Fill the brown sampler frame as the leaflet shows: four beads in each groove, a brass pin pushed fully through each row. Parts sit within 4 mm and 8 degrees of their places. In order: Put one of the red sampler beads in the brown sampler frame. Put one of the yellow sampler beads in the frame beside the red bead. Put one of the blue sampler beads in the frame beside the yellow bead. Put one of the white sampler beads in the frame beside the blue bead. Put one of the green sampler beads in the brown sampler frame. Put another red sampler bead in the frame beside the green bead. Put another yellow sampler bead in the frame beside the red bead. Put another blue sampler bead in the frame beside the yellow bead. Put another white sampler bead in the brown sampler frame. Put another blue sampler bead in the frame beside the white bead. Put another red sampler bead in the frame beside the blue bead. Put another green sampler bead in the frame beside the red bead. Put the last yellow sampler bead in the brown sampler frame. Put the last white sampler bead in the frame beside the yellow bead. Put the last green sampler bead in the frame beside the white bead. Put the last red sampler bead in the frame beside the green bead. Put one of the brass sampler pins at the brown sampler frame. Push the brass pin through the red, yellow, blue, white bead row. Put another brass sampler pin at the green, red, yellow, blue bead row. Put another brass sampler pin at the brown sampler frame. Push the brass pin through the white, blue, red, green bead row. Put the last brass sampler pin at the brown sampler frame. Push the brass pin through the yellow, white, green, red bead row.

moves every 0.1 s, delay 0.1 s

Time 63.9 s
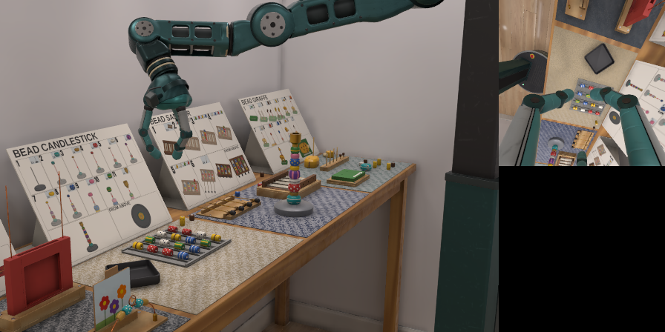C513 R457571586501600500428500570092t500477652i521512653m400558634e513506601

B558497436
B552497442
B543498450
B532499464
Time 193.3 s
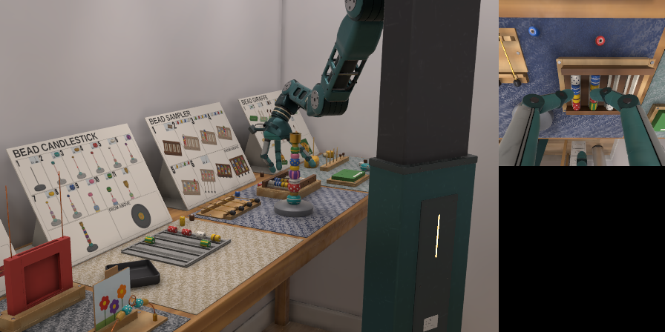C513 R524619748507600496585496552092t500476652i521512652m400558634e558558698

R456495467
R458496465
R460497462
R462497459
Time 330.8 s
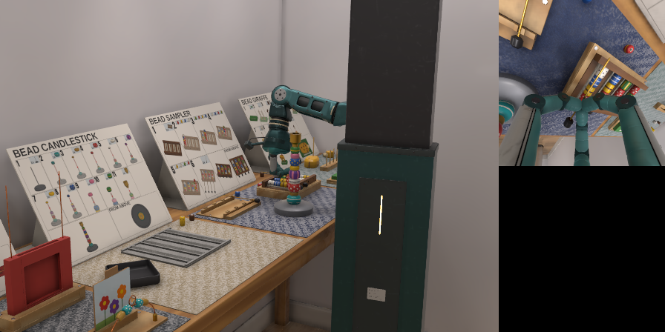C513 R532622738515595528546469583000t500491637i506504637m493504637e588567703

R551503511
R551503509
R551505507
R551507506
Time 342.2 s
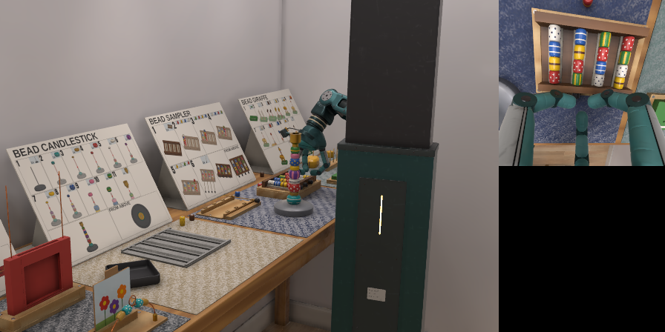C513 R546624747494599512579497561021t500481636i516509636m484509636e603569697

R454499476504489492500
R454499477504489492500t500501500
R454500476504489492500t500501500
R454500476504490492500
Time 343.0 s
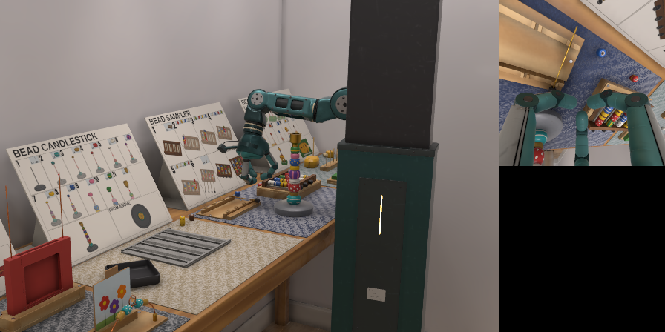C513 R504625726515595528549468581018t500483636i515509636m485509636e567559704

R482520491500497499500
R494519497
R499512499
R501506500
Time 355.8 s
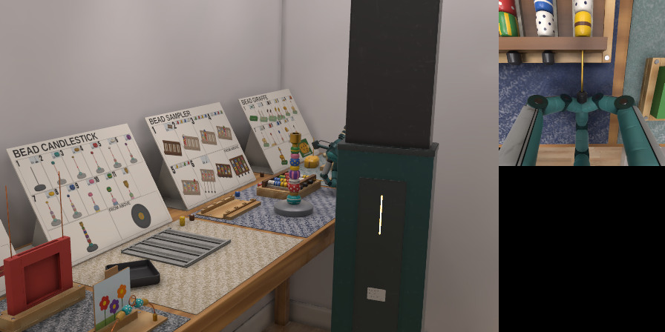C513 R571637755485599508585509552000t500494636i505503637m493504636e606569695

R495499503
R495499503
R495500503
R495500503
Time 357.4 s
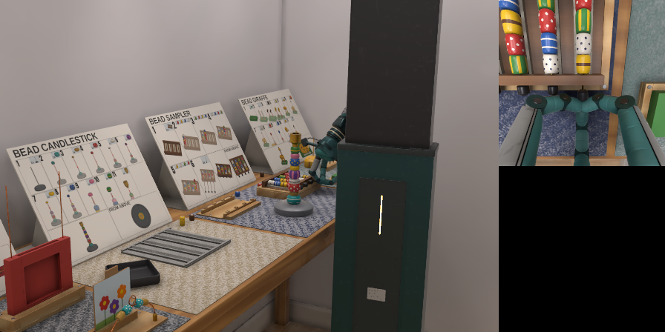C513 R562635760485599508585509552000t500492636i506503636m493504636e604569702

R496498502
R497499501
R498499501
hold
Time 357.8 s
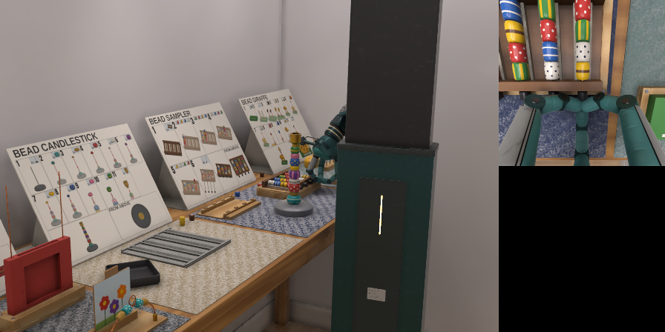C513 R561635761485599508585509552000t500492636i506504636m493504636e603569703

hold
R505498497t500504497i495497496m505497497
R509494495t500501498i498499497m502499498
R508485495t500495500i504502500m497502500
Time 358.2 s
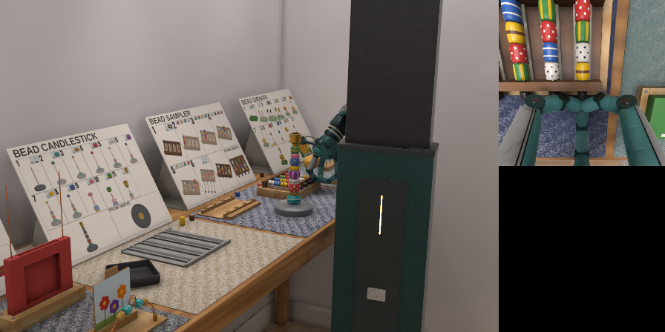C513 R562634760485599508585509552000t500492636i506504636m493504636e604569701

R504475498t500490501i509505501m492505501
R499467501t500491501
R496465502
R496477502t500499500
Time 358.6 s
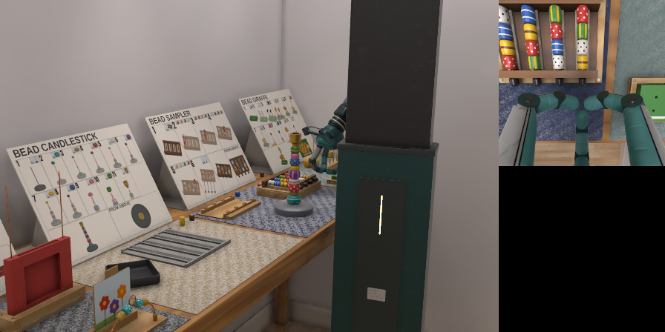C513 R564624759485598508585509552014t500484637i513507636m487507636e605569700

hold
Rt500501500
R500500500
R499499500t500498500i502501500m498501500
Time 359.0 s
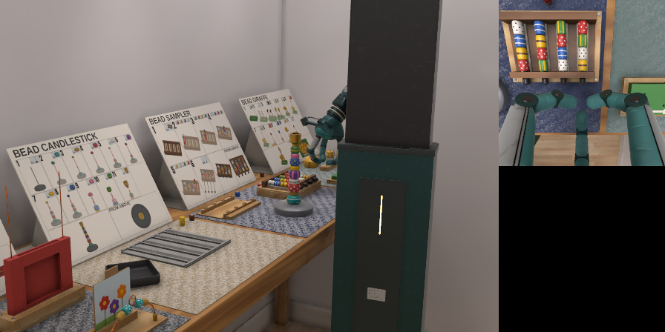C513 R563618760485599508585509552018t500483637i515509637m485509637e604569701

R495494500t500492500i507504500m493504500
R490487499500501499500t500486502i511507500m488507500
R483478498498501496500t500485504i515508505m485509506
R478473497495500492500t500485510i513507510m485509512
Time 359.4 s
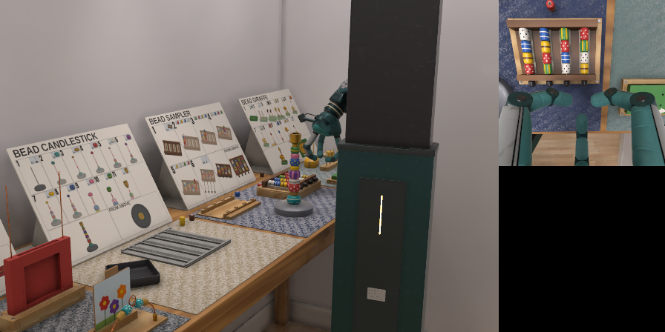C513 R558613759488599507586507551042t500470639i525514638m475514638e603569703

R477473498494500490500t500484513i516509514m485508514
R481477499495500491500t500483511i515509511m487507509
R488485499497500495500t500482506i517510506m484509505
R494492499t500483502i517510502m483510502
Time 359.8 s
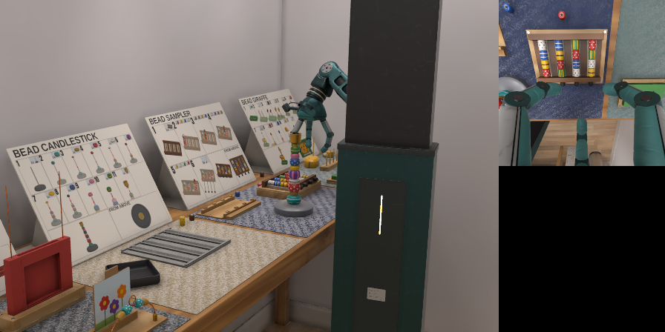C513 R551604759500600501586500551078t500453652i542524652m460523651e597567711

R498496499t500481500i517510500m482510501
Rt500482500i517510500m483510500
R500500500500500500500t500480500i516509500m484509500
Ri514508500m486508500
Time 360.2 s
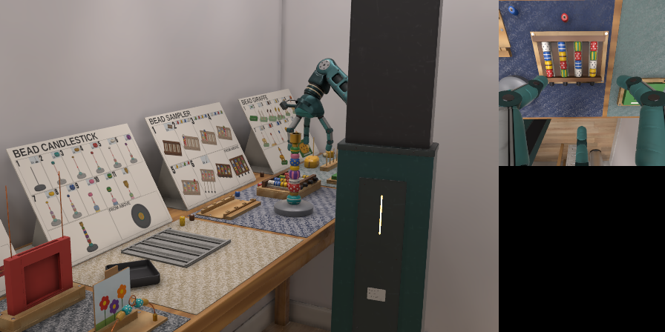C513 R550602758500600500586500551126t500430653i562536653m438536653e595566712

Rt500492500
Rt500495500
Rt500495499
Rt500498500
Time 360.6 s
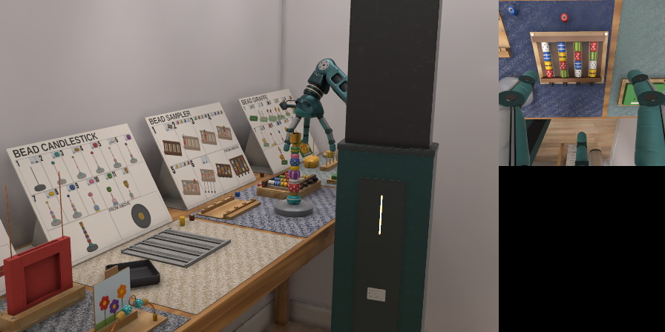C513 R550602758500600500586500551148t500417653i574542653m427542653e595566712

hold
Rt500501500
hold
hold
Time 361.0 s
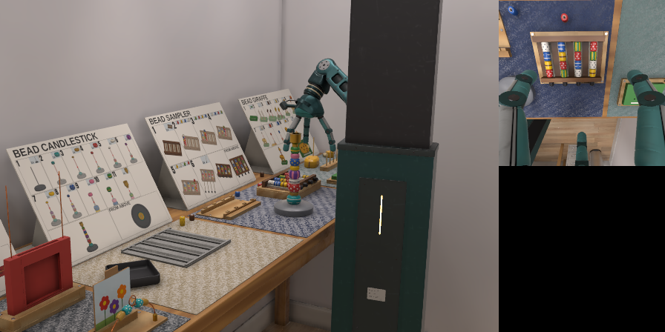C513 R550602758500600500586500551148t500416653i573542653m427542653e595566712

hold
hold
hold
hold
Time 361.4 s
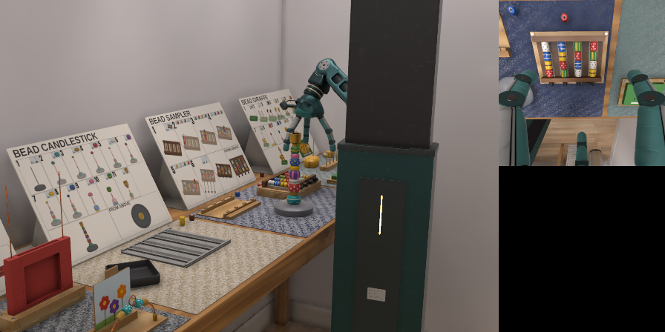C513 R550602758500600500586500551148t500416652i573542653m427542653e595566712

done
